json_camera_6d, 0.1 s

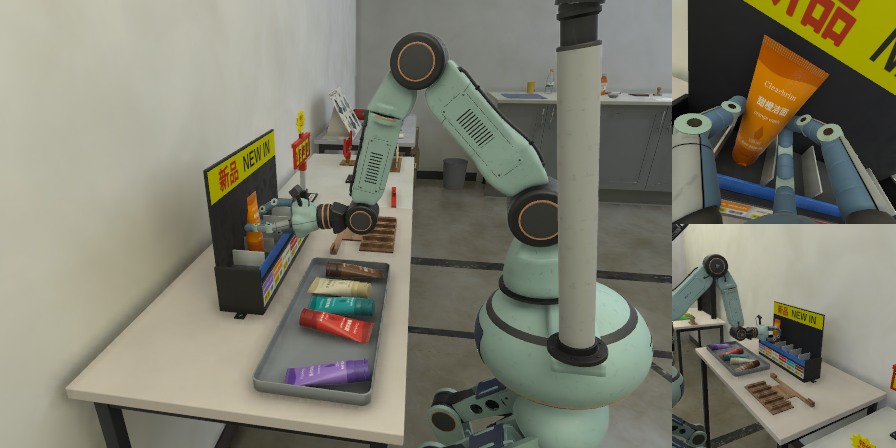R -184 -10 1046, -98 5 21, 18 -33 93, 33, tips 0 -54 148, 7 7 147, -7 6 147. Base. Camera 567, -1 -92 -39
{"arm": {"position": [-0.184, -0.010, 1.046], "rotation": [-0.110, -0.943, -0.314, 0.180, -0.330, 0.927], "gripper": 0.033, "thumb": [0.000, -0.054, 0.148], "index": [0.007, 0.007, 0.147], "middle": [-0.007, 0.006, 0.147]}, "base": [0.000, 0.000, 0.000]}

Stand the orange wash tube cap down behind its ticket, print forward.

{"arm": {"position": [-0.185, 0.000, 1.050], "rotation": [-0.109, -0.944, -0.312, 0.183, -0.328, 0.927], "gripper": 0.018, "thumb": [0.000, -0.048, 0.148], "index": [0.005, 0.003, 0.146], "middle": [-0.005, 0.001, 0.144]}, "base": [0.000, 0.000, 0.000]}
